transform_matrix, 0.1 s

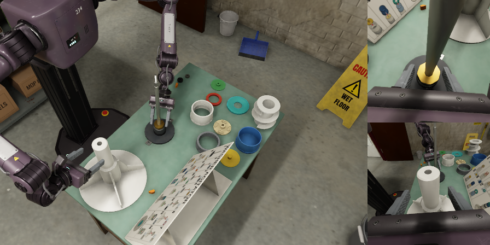R 442 -360 977, 0 91 -42, 100 0 0, 81. L 489 2 771, 21 -67 -71, -95 -30 0, 59. Base. Camera 954 -664 1915, -26 52 -82, 88 48 2
right matrix: -0.001 1.000 -0.002 0.442 0.422 0.002 0.906 -0.360 0.906 -0.001 -0.422 0.977; gripper: 0.081
left matrix: 0.216 -0.952 0.215 0.489 -0.674 -0.305 -0.673 0.002 0.707 0.001 -0.707 0.771; gripper: 0.059
base: 0.000 0.000 0.000

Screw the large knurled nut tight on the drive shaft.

right matrix: 0.000 1.000 -0.003 0.442 0.423 0.002 0.906 -0.361 0.906 -0.001 -0.423 0.977
left matrix: 0.472 -0.746 0.470 0.488 -0.528 -0.666 -0.527 0.001 0.706 0.001 -0.708 0.771
